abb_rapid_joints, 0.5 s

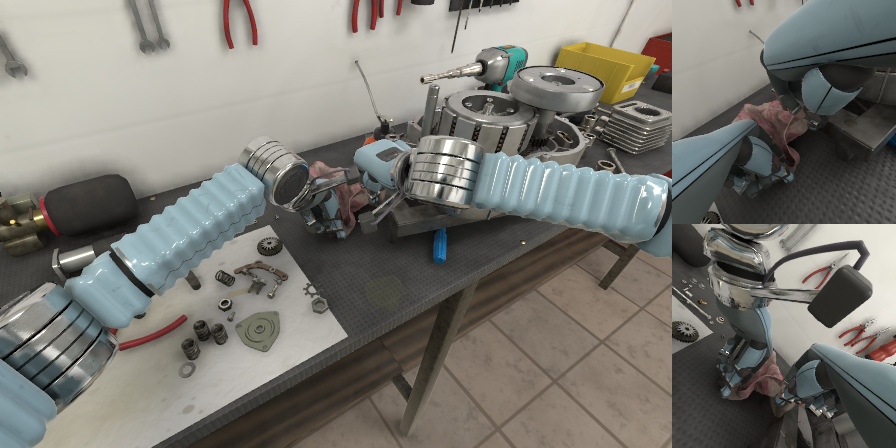R joints 44 73 -40 124 28 -68 56, 572 -244 992, 15 -20 -97, 99 9 14, 0, tips 17 83 125, 18 95 128, 6 70 80, -10 65 58, -22 62 51. L joints 69 13 -51 73 46 -67 55, 578 -187 917, -37 -26 -89, -90 34 27, 0, tips 17 -82 126, 18 -96 128, 5 -62 86, -12 -60 83, -21 -61 53. Torso joints 391. Head -19 41. Camera 126 -27 1357, 71 -24 -66, -32 -95 0
T_ROB_R: MoveAbsJ [43.9,72.9,-39.9,124.3,28.0,-68.3,55.7], vmax, fine, tool0;
T_ROB_R: g_MoveTo 0.0;
T_ROB_R: Set_thumb [17.3,83.4,125.0];
T_ROB_R: Set_index [18.1,94.6,127.9];
T_ROB_R: Set_middle [6.4,70.3,79.7];
T_ROB_R: Set_ring [-10.0,65.0,57.7];
T_ROB_R: Set_little [-21.8,62.2,51.2];
T_ROB_L: MoveAbsJ [69.4,12.7,-50.6,73.3,46.3,-66.6,55.5], vmax, fine, tool0;
T_ROB_L: g_MoveTo 0.0;
T_ROB_L: Set_thumb [17.4,-81.7,125.6];
T_ROB_L: Set_index [17.8,-96.5,127.7];
T_ROB_L: Set_middle [4.8,-62.2,86.3];
T_ROB_L: Set_ring [-12.3,-59.8,82.7];
T_ROB_L: Set_little [-21.2,-61.0,52.9];
Set_torso [391.2];
Set_head [-18.6,41.3];

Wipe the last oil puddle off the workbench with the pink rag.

T_ROB_R: MoveAbsJ [44.2,73.1,-39.7,124.2,28.7,-67.9,55.1], vmax, fine, tool0;
T_ROB_R: Set_thumb [18.0,101.6,116.6];
T_ROB_R: Set_index [22.7,70.4,117.7];
T_ROB_R: Set_middle [7.5,69.4,76.6];
T_ROB_R: Set_ring [-10.3,65.3,57.5];
T_ROB_R: Set_little [-21.1,62.2,51.0];
T_ROB_L: MoveAbsJ [70.1,13.6,-51.9,73.6,47.8,-65.9,55.7], vmax, fine, tool0;
T_ROB_L: Set_thumb [19.4,-102.3,116.4];
T_ROB_L: Set_index [22.4,-73.0,118.5];
T_ROB_L: Set_middle [4.8,-66.8,95.4];
T_ROB_L: Set_ring [-12.4,-68.4,96.3];
T_ROB_L: Set_little [-20.7,-60.9,52.7];
